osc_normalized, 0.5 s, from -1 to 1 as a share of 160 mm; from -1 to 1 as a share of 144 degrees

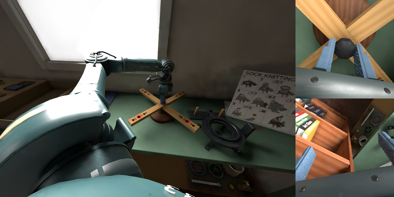R 399 -257 405, 0 0 -100, 0 100 0, 110. L 447 390 118, 0 0 -100, 79 61 0, 32. Base. Head 52 36. Camera 83 69 480, 49 64 -59, 79 -61 0

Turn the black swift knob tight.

[0.000, 0.000, 0.000, 0.000, 0.000, 0.000, -1.00, 0.003, 0.001, 0.000, 0.000, 0.000, -0.253, 1.00, 0.000, 0.000, 0.000, 0.000, 0.000]
